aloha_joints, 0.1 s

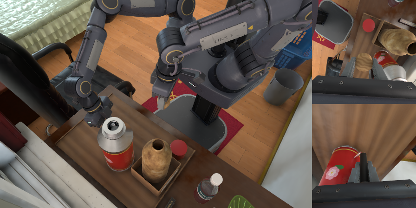R joints 3 74 33 57 -29 69 -94, 568 13 111, -23 37 -90, -86 -52 0, 17. L joints -16 20 4 102 -22 67 -31, 423 135 308, 0 -1 -100, 87 49 0, 40. Torso joints 551. Base. Camera 724 427 889, -38 -42 -82, -78 62 5
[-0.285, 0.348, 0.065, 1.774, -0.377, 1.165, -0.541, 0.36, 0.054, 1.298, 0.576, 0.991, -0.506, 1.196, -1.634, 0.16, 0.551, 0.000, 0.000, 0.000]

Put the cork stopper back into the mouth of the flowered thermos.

[-0.303, 0.461, 0.049, 1.547, -0.367, 1.278, -0.480, 0.25, 0.054, 1.296, 0.575, 0.992, -0.506, 1.196, -1.631, 0.00, 0.551, 0.000, 0.000, 0.000]
